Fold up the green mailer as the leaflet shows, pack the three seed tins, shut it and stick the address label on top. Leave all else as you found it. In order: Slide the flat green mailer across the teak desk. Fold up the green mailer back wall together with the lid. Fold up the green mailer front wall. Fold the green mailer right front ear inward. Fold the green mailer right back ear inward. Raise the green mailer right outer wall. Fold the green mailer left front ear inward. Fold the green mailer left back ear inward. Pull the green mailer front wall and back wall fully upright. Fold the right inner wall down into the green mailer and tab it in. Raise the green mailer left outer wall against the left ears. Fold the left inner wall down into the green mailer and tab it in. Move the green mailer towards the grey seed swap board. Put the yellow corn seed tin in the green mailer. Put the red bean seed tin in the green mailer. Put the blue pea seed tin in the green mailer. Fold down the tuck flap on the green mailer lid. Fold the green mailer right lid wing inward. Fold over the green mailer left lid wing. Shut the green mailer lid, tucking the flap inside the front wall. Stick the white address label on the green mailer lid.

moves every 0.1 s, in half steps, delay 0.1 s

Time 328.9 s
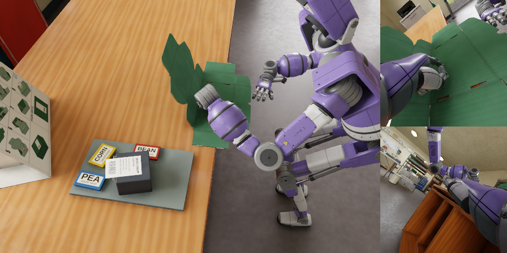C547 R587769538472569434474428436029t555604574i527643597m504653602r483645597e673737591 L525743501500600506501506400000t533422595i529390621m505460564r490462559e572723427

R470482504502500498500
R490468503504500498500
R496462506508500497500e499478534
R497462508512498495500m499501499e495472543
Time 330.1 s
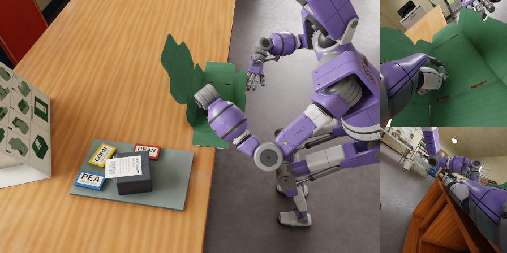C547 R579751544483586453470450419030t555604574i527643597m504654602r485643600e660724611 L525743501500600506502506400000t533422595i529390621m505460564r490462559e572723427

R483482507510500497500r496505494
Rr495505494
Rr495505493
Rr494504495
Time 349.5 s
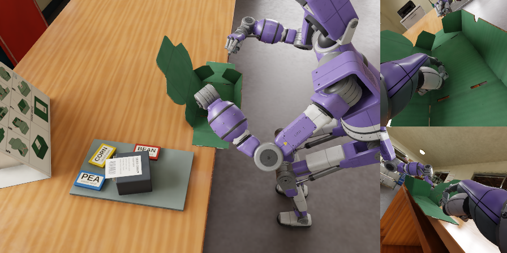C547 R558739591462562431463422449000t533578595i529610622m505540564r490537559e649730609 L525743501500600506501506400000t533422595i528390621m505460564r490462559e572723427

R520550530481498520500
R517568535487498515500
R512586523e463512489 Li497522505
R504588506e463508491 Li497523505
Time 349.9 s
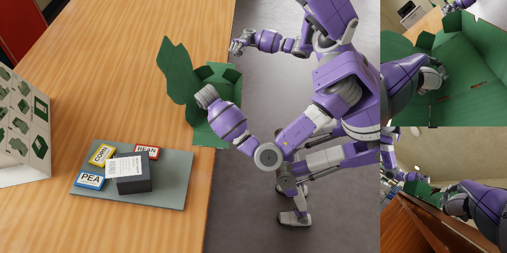C547 R563750597454546424476411460000t533578595i529610622m505540564r490537559e643735604 L525743501500600506501506400000t533422595i529390622m505460564r490462559e572723427

R497560484e481510487
R491522465e505512486 Li497521505
R493504456e519514484
R493498458e521512486 Li497520504
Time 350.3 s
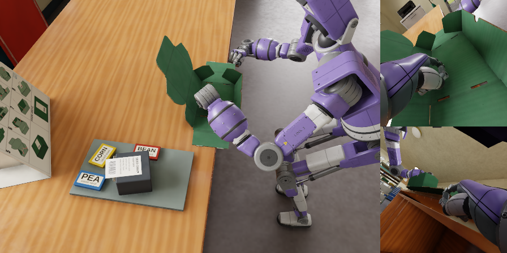C547 R562761592455547424476412460000t533578595i529610622m505540564r490537559e642738601 L525743501500600506502506400000t533422595i529390622m505460564r490462559e572723427

R496488472504500498500
R497476488506500496500
R500468496508500495500 Li497521504
R500464496510500495500i500501499
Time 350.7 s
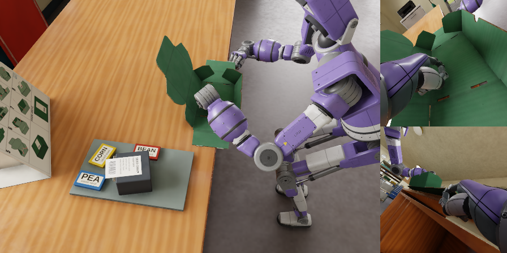C547 R562757587456551426474414456000t533578595i529610622m505540564r490537559e647737601 L525743501500600506502506400000t533422595i529390621m505460564r490462559e572723427

R500456496515500491500i500502499
R500446496519500488500i500501499 Li497522505
R494440494523500486500
R487438489525500486500e512452545
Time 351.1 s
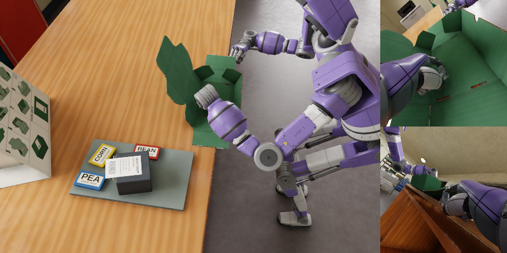C547 R562747586461563433468422446000t533578595i529609621m505540564r490537559e653731607 L525743501500600506502506400000t533422595i529390621m505460564r490462559e572723427

R485438485525500486500e504446548
R482436481523500486500e494444547
R480442476519496488500i500502499 Li497523505
R477448468513492493500
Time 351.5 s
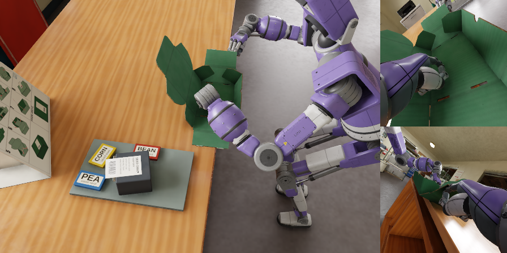C547 R559734583469578446461438432000t533578595i529609621m505540564r490537559e651719617 L525743501500600506502506400000t533422595i529390621m505460564r490462559e572723427

R477454460510492495500 Li497523506
R476460456506494498500
R476464452504496498500i500501500
R476470450504498498500
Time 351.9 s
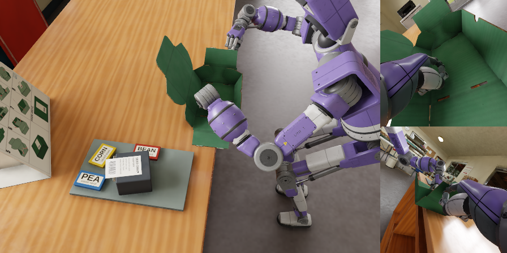C547 R555724575475583450463444426000t533578595i529609621m505540564r490537559e643714621 L525743501500600506502506400000t533422595i529390622m505460564r490462559e572723427

R474478446504498498500
R474486446504496498500i501503499 Li497522505
R471492442504496498500
R471498442506496498500
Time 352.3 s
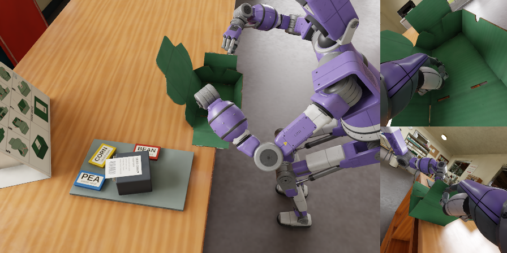C547 R550720563478585453463448423000t533578595i529610621m505540564r490537559e632714621 L525743501500600506502506400000t533422595i529390622m505460564r490462559e572723427

R475504444510496497500i500502500
R480508445514496495500
R482512451517496493500i499501500
R485516457521498490500 Li497522504
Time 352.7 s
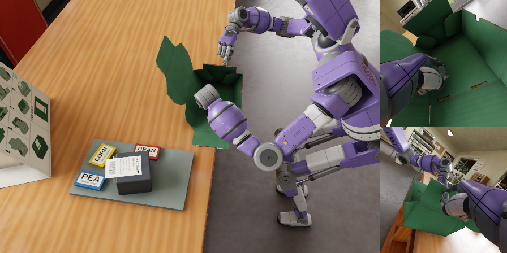C547 R545721551482590459464456418000t533578595i529611622m505540564r490537559e621715617 L525743501500600506502506400000t533422595i529390622m505460564r490462559e572723427

R487520463523500490500
R488522471521500492500
R491516483514500495500
R496508494506500498500
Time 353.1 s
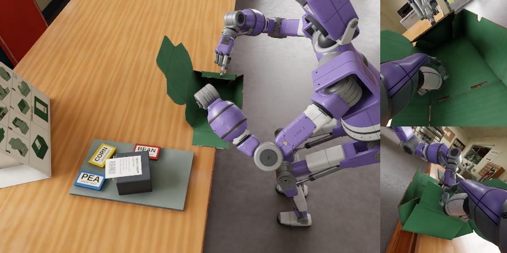C547 R543725545489596473463471412000t533578595i529611621m505540564r490537559e612714615 L525743501500600506502506400000t533422595i529390621m505460564r490462559e572723427

Ri499501499 Li497522505
Ri499500499
Ri499501499
Ri499500500
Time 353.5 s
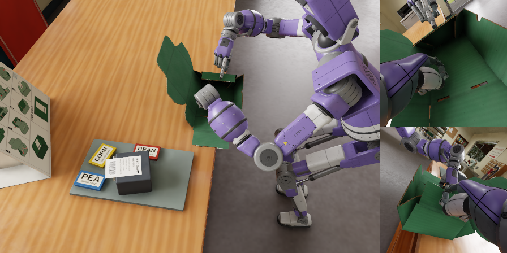C547 R543725544489596474463472411000t533578595i529611620m505540564r490537559e612714614 L525743501500600506502506400000t533422595i529390621m505460564r490462559e572723427

hold
Ri500499500
Ri500499501
Ri500498501
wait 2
R503492516488500505500i499498501
R509482535477502510500 Li497522506
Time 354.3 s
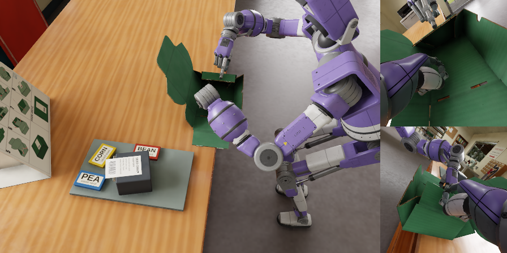C547 R543724545489596473463471412000t533578595i529611621m505540564r490537559e612714614 L525743501500600506502506400000t533422595i529390621m505460564r490462559e572723427

R511474543477502510500
R509470539481502508500e544490521
R509462535484502505500 Li497521505
R509456531490502505500 Li497520505
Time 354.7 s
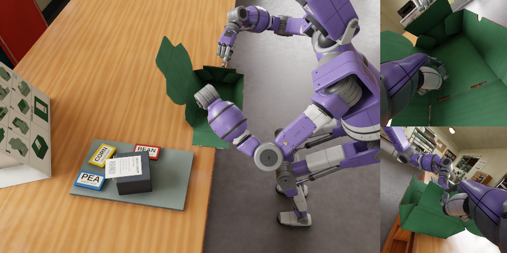C547 R545718553481589458464454419000t533578595i528609622m505540564r490537559e622713619 L525743501500600506502506400000t533422595i529390622m505460564r490462559e572723427

R508454529492502503500i501500500
R506456528494502500500i501501500 L502524496
R501468510502506498500 L506504506486498499500
R493484489512510495500 L511480513
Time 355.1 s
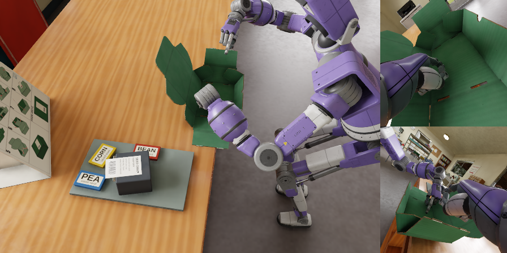C547 R547707558479587455462450422000t533578595i529610622m505540564r490537559e626708622 L526742501500600505502505400000t533422595i527394623m505460564r490462559e572722428

R490492477515510493500 L507454508490498501500i499516503
R492492475517512491500 L504430496i500503500
R494494474515512491500i500500499 L505414484i502486496
R496496476513512491500 L510416469i503482496
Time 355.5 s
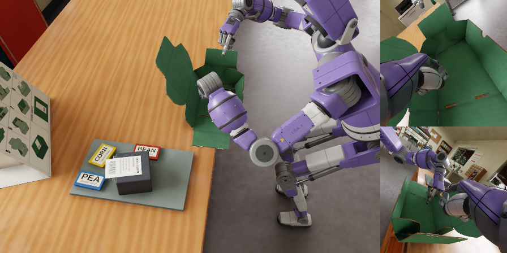C547 R546706554481592466454462420000t533578595i529610622m505540564r490537559e622705623 L527731501500600501503501400000t533422595i526408626m505460564r490462559e568719429

R496500474513514491500 L522438444502502500500i502486496
R498504472513516491500 L532466423506506500500
R497506468513516491500 L539484411506506500500i500498499
R498508470511516493500 L541496408506506500500
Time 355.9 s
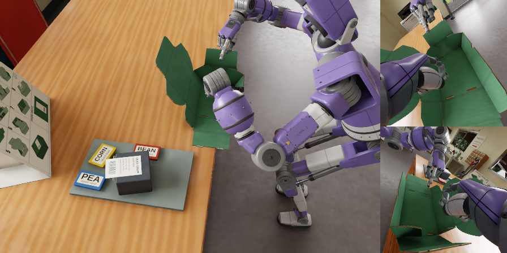C547 R545707548486597479441475423000t533578595i529610621m505540564r490537559e612702620 L533719485499600504500504400000t533422595i529391621m505460564r490462559e572713416

R500510470509516493500 L541504408508506497500
R500512470509516491500 L541506408508506497500
R500514470511516491500 L543506406506506500500
R500512470511516491500 L543506406506506500500e580490442
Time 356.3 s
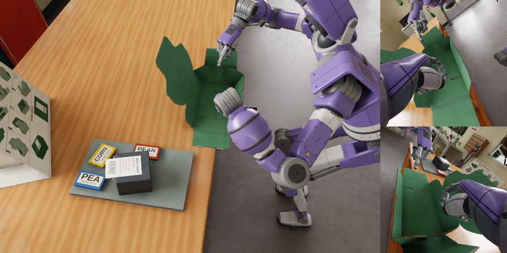C547 R545709543489599487432483429000t533578595i529610621m505540564r490537559e607702618 L541719468500600509497509400000t533422595i529390621m505460564r490462559e584713404

R500512470509516491500 L543506406508506497500e580490452
R499518466509518491500 L539508413506504500500e577492460
R495542458509524491500 L526512452500500504500
R490568449507530491500 L515518489497498508500
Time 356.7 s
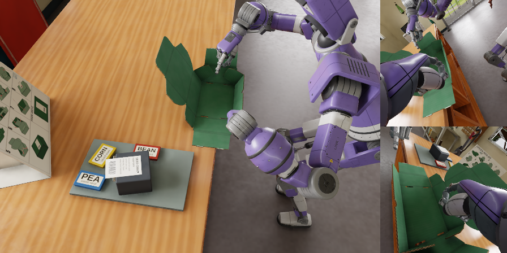C547 R544715534496600496420494440000t533578595i529610621m505540564r490537559e596704610 L550721449499599514494514401000t533422595i529390621m505460564r490462559e603711392

R488580447506530494500 L510520505497496510500
R490584453504526494500 L511520507497494510500
R496586470502518496500 L511518509495494510500
R499582488 L511518509495496510500
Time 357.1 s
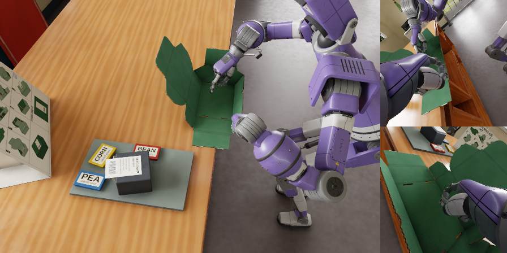C547 R542733525501600500410500457000t533578595i529610621m505540564r490537559e592713600 L552725450490599511496510401000t533422595i529390621m505460564r490462559e609714392

R500558498e520522502 L511518509497496510500
R500532500e512508505 L511518507497494512500
R502524502 L509518507497494512500
R506522502 L509518509497494510500
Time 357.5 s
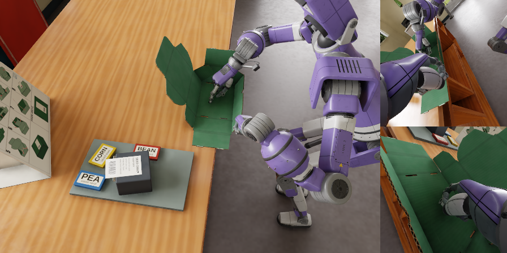C547 R542742524500600499410500457000t533578595i529610621m505540564r490537559e595717600 L554729452481598508500508400000t533422595i529390621m505460564r490462559e615719394

R506524504502500500500i500499501 L511520509495496510500
R506530504 L509518507495496510500
R504528502i500498501 L504510504498496506500
Ri500496502 L500504502500498502500
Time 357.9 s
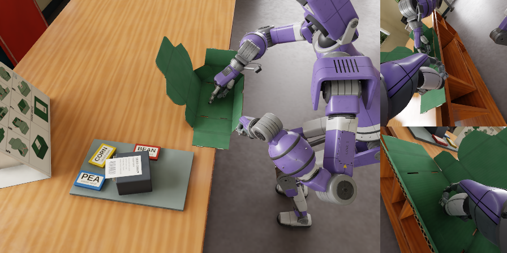C547 R543743525496600497410495457000t533578595i529615619m505540564r490537559e598718602 L556732454474596504503505400000t533422595i529390621m505460564r490462559e620722395

R500524500
Ri500495503
Ri500494503
Ri500492503 L496502498
Ri500491503 L502502524500500496500
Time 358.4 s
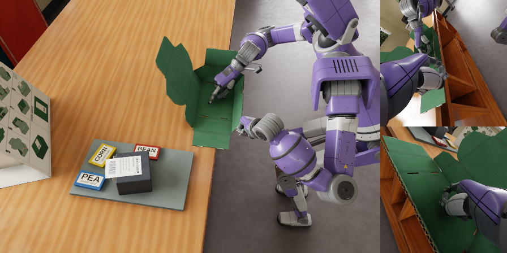C547 R543743525495600497410494457000t533578595i529614620m505540564r490537559e599719602 L556732454473596504503505400000t533422595i529390621m505460564r490462559e620722395

Ri500490504 L510500569499500492500
L516498601499500490500
Ri500489504 L518498607499502488500e416502525
L505494588499502490500
